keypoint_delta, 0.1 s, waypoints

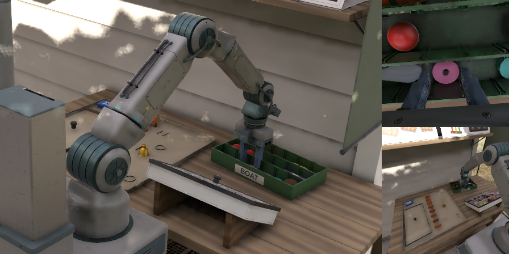R 238 852 1672, 0 100 0, 72 0 -70, 42. Base. Camera 895, 3 41 91, 100 -7 0

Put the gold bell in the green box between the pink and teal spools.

R490473502499500500500500501 B500500500
